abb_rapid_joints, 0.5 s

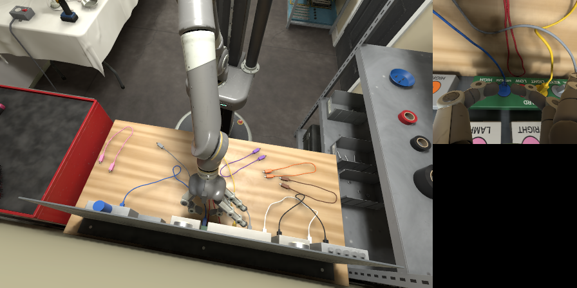R joints 7 19 27 113 -33 26 -67, 646 170 924, 47 12 -87, -17 98 4, 20, tips 0 -23 158, 30 125 157, 0 21 160, -30 125 157. Torso joints 645. Base. Camera 759 216 1666, -45 -11 -89, -30 95 3
MoveAbsJ [6.5,18.6,27.0,113.4,-33.1,26.4,-67.1], vmax, fine, tool0;
g_MoveTo 20.2;
Set_thumb [0.0,-22.9,157.6];
Set_index [30.3,124.9,156.8];
Set_middle [0.0,20.6,160.2];
Set_ring [-30.3,125.0,156.8];
Set_torso [644.8];
Set_base [0.0,0.0,0.0];

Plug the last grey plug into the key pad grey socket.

MoveAbsJ [0.8,4.4,21.7,122.0,-40.8,39.1,-40.6], vmax, fine, tool0;
g_MoveTo 20.0;
Set_thumb [0.0,-22.8,157.6];
Set_index [30.3,124.7,157.0];
Set_middle [0.0,20.6,159.9];
Set_ring [-30.3,124.9,157.0];
Set_base [0.1,0.0,0.0];
